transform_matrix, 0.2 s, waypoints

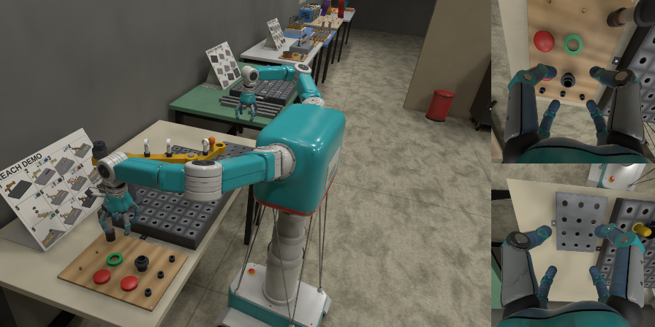R 395 -315 179, 0 1 -100, 54 84 1, 80, tips 0 -47 123, 47 0 123, 0 47 123, -47 0 123. L 392 584 123, 1 0 -100, 90 -43 1, 64, tips 0 39 123, 39 0 123, 0 -39 123, -39 0 123. Base. Camera -277 1207 868, 34 -79 -50, -90 -43 7
right matrix: -0.841 0.542 0.004 0.395 0.542 0.841 0.006 -0.315 -0.001 0.007 -1.000 0.179; gripper: 0.080; thumb: 0.000 -0.047 0.123; index: 0.047 0.000 0.123; middle: 0.000 0.047 0.123; ring: -0.047 0.000 0.123
left matrix: 0.428 0.904 0.009 0.392 0.904 -0.428 0.003 0.584 0.006 0.007 -1.000 0.123; gripper: 0.064; thumb: 0.000 0.039 0.123; index: 0.039 0.000 0.123; middle: 0.000 -0.039 0.123; ring: -0.039 0.000 0.123
base: 0.000 0.000 0.000

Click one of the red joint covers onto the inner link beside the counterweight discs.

left matrix: 0.436 0.900 0.008 0.396 0.900 -0.436 0.003 0.621 0.006 0.006 -1.000 0.087; index: 0.038 0.000 0.123; middle: 0.000 -0.038 0.123
